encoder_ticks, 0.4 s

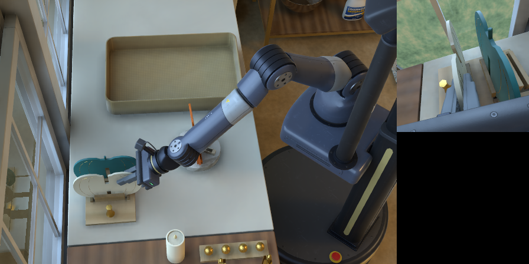R joints -68 60 62 -74 21 -92, 404 653 116, 59 56 -58, 69 -73 0, 6. Torso joints 470. Base. Camera -282 1224 1673, 33 -45 -83, -79 -61 2
1273,2732,2757,1203,2284,1005,6,470,0,0,2048

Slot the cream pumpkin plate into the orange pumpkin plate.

1267,2654,2778,1330,2313,876,0,470,0,0,2048
